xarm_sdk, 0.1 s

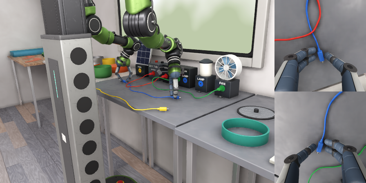R 346 -137 24, 0 0 -100, 59 80 0, 21, tips 0 -19 146, 12 20 146, -12 19 147. L 349 324 23, 0 0 -100, -84 55 0, 22, tips 0 20 146, 12 -20 146, -12 -19 147. Base. Camera -437 -927 371, 55 78 -28, 81 -59 -5
right.set_servo_cartesian([346.0, -137.4, 24.2, 179.9, 0.1, 143.6])
right.set_gripper_position(143)
right.move_thumb(0.0, -18.9, 145.8)
right.move_index(11.5, 19.6, 146.4)
right.move_middle(-11.5, 19.2, 146.6)
left.set_servo_cartesian([349.5, 323.6, 22.7, 179.8, -0.1, -123.2])
left.set_gripper_position(150)
left.move_thumb(0.0, 19.9, 145.6)
left.move_index(11.5, -19.8, 146.4)
left.move_middle(-11.5, -19.2, 146.6)
base.move(0.0, 0.0, 0.0)

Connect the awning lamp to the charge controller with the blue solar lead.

right.set_servo_cartesian([345.5, -137.0, 16.8, 179.9, 0.1, 143.4])
right.set_gripper_position(74)
right.move_thumb(0.0, -12.8, 145.8)
right.move_index(11.5, 14.5, 146.4)
right.move_middle(-11.5, 14.2, 146.6)
left.set_servo_cartesian([349.3, 323.9, 15.6, 179.9, 0.0, -123.5])
left.set_gripper_position(91)
left.move_thumb(0.0, 14.9, 145.6)
left.move_index(11.5, -15.8, 146.4)
left.move_middle(-11.5, -14.1, 146.6)
base.move(0.1, 0.0, 0.0)
